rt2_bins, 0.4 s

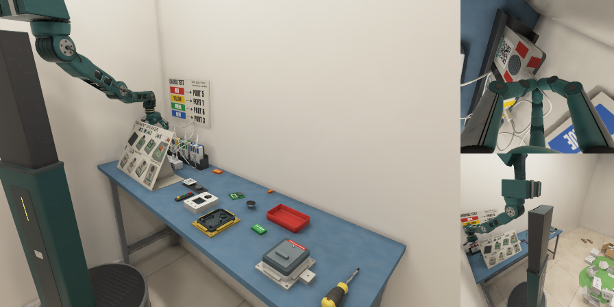R 712 4 988, 60 -25 -76, 70 -29 65, 2, tips 0 -9 148, 8 5 149, -8 5 149. Base. Camera -652 -1055 1404, 86 38 -33, 40 -92 0

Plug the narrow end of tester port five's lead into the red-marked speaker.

0 126 129 121 127 125 128 255 128 124 131 133 130 133 123 131 132 128 128 128
